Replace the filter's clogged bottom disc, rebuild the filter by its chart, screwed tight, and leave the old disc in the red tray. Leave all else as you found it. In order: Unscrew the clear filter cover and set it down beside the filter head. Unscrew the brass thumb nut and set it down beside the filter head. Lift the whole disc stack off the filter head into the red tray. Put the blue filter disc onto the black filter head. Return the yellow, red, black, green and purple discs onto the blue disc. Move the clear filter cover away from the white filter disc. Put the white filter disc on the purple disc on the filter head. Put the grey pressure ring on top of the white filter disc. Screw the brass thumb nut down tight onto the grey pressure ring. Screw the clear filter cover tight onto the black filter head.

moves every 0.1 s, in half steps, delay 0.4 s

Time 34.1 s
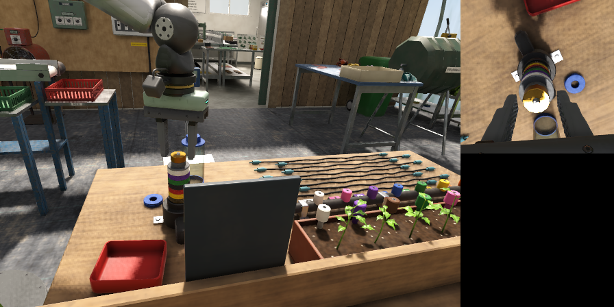C525 R477559374500600500401500514045e394473397

R500500500500500500461
hold
R500500500500498500500
R500500500500484500500
R500500500500462500500
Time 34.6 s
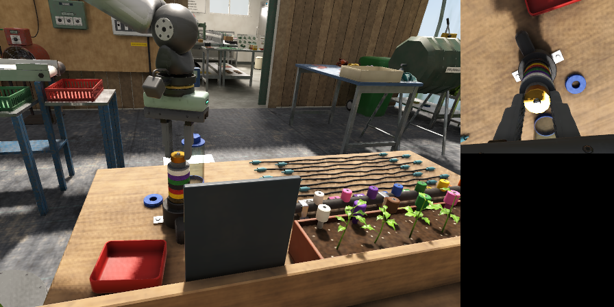C525 R477559374500600500401500513028e394473397

R500500500500430500500
R500500500500404500500
R500500500500392500500
R502500501499390502500
R502500501499390502500
R502500501500390500500
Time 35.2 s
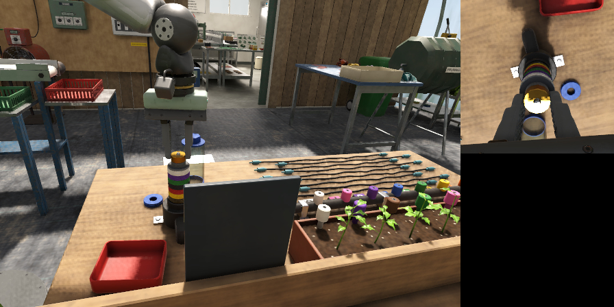C525 R477559374500600500401500485028e393472395

R504500501500390500500
R504500501500390500500
R504500501500390500500
R503500503500392500500
R503500503500392500500
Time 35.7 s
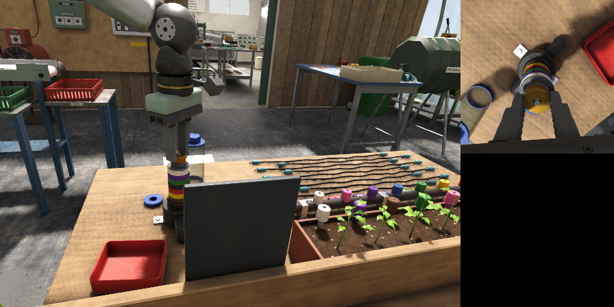C525 R476559373500600500472500404028e392471387

R505500504500390500500
R503500505502390501500
R503500505502390501500
R503500505502390501500
R502500507502390501500
